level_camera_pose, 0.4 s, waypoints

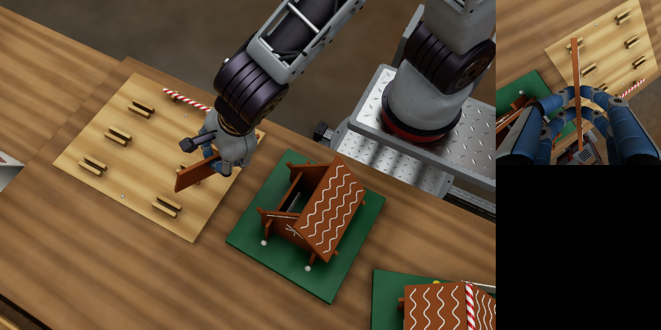R -60 711 424, -23 96 15, -48 -25 84, 1, tips 18 -9 146, 18 7 146, -18 9 146, -18 -8 146. Base. Camera 878, -1 87 49, 100 1 0
R485678356477596515452475584001t500500500i500500500m500500500r500500500 B500500500

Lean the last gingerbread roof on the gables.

R510675350470593520427464559000t500522488i500468481m500471483r500531482 B500501500
